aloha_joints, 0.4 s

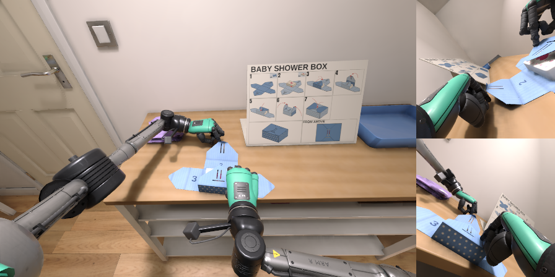R joints 57 29 -91 123 -31 -85 87, 459 39 54, 64 10 -76, 75 12 65, 0, tips 21 44 80, 18 48 124, 6 43 74, -10 40 66, -22 39 60. L joints 67 23 -49 35 128 -75 -97, 639 112 18, 9 -59 -80, -12 79 -60, 0, tips 21 -44 81, 18 -48 125, 6 -44 75, -10 -40 66, -23 -39 60. Torso joints 196. Base. Camera 168 22 470, 72 21 -66, 24 -97 -5
[1.172, 0.401, -0.849, 0.613, 2.226, -1.303, -1.695, 0.00, 0.021, -0.044, 0.081, 0.018, -0.048, 0.125, 0.006, -0.044, 0.075, -0.010, -0.040, 0.066, -0.023, -0.039, 0.060, 1.003, 0.508, -1.597, 2.150, -0.541, -1.488, 1.523, 0.00, 0.021, 0.044, 0.080, 0.018, 0.048, 0.124, 0.006, 0.043, 0.074, -0.010, 0.040, 0.066, -0.022, 0.039, 0.060, 0.196, 0.000, 0.000, 0.000]

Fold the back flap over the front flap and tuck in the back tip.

[1.172, 0.400, -0.849, 0.612, 2.226, -1.303, -1.696, 0.00, 0.021, -0.044, 0.081, 0.017, -0.047, 0.124, 0.006, -0.044, 0.075, -0.010, -0.040, 0.066, -0.023, -0.039, 0.061, 1.014, 0.509, -1.595, 2.141, -0.529, -1.479, 1.528, 0.00, 0.021, 0.044, 0.080, 0.018, 0.047, 0.124, 0.006, 0.043, 0.074, -0.010, 0.040, 0.067, -0.022, 0.039, 0.060, 0.196, 0.000, 0.000, 0.000]
